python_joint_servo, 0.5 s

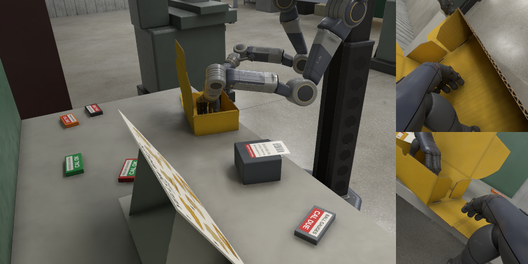R joints 29 -15 2 110 62 -71 -62, 398 -183 829, 31 38 -87, 82 36 45, 94, tips 15 -8 124, 21 101 125, 4 102 125, -13 102 122, -28 101 104. L joints 10 37 -21 66 50 -92 -76, 517 76 816, 2 -1 -100, 0 100 -1, 74, tips 15 -2 124, 21 -90 125, 4 -90 125, -13 -91 121, -27 -92 108. Torso joints 575. Base. Camera 837 1224 1380, -20 -87 -46, -97 25 -6
right.servo_j([0.510, -0.265, 0.034, 1.917, 1.079, -1.239, -1.089])
right.gripper.move(0.094)
right.move_thumb(0.015, -0.008, 0.124)
right.move_index(0.021, 0.101, 0.125)
right.move_middle(0.004, 0.102, 0.125)
right.move_ring(-0.013, 0.102, 0.122)
right.move_little(-0.028, 0.101, 0.104)
left.servo_j([0.171, 0.653, -0.367, 1.146, 0.868, -1.611, -1.334])
left.gripper.move(0.074)
left.move_thumb(0.015, -0.002, 0.124)
left.move_index(0.021, -0.090, 0.125)
left.move_middle(0.004, -0.090, 0.125)
left.move_ring(-0.013, -0.091, 0.121)
left.move_little(-0.027, -0.092, 0.108)
torso.move(0.575)
base.move(0.000, 0.000, 0.000)

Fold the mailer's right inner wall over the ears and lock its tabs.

right.servo_j([0.623, -0.321, 0.144, 1.632, 1.472, -1.411, -1.720])
right.move_thumb(0.015, -0.008, 0.125)
right.move_index(0.021, 0.102, 0.125)
left.servo_j([0.174, 0.640, -0.364, 1.111, 0.874, -1.594, -1.366])
left.gripper.move(0.071)
left.move_thumb(0.015, -0.004, 0.124)
left.move_middle(0.004, -0.090, 0.126)
left.move_little(-0.028, -0.092, 0.108)
torso.move(0.574)
